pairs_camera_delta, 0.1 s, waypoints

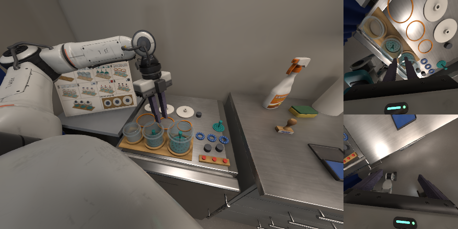R 442 190 138, 0 74 67, 69 49 -54, 128. L -43 11 469, 13 81 57, 68 -49 55, 26. Base. Head 40 42. Camera 479, 0 -74 -67

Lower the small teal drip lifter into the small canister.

R: position x=+1 y=-1 z=+0 rotation rx=+0.0 ry=+0.0 rz=+0.0 | L: position x=+90 y=-21 z=+8 rotation rx=+2.2 ry=+4.1 rz=+6.3 grip=+4 | base forward=+0 left=+0 turn_left=+0.0 | head pan=-1.0 tilt=+0.0
